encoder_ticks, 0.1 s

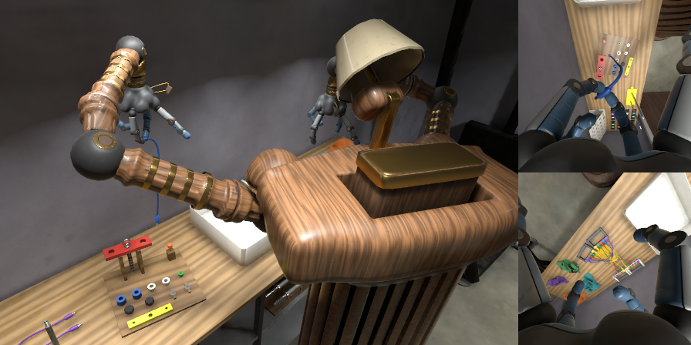R joints 47 107 -70 113 113 -100 43, 569 -151 527, 0 0 -100, 88 47 0, 163, tips 0 -148 155, 79 1 179, 0 35 132, -80 0 179. L joints 92 115 -69 100 119 -104 86, 497 569 617, 0 0 -100, -34 -94 0, 163, tips 0 149 155, 14 1 177, 0 -34 132, -15 -1 178. Torso joints 399. Base. Camera -605 513 1170, 80 -26 -54, -28 -96 5
2581,3263,1248,3335,3335,906,2542,163,0,-148,155,79,1,179,0,35,132,-80,0,179,3099,3358,1265,3186,3403,862,3026,163,0,149,155,14,1,177,0,-34,132,-15,-1,178,399,0,0,2048

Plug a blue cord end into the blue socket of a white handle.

2580,3263,1248,3335,3335,906,2542,163,0,-148,155,80,1,179,0,35,132,-80,0,179,3099,3358,1264,3186,3402,862,3026,163,0,148,155,-2,0,168,0,-34,133,0,0,168,399,29,-58,2048
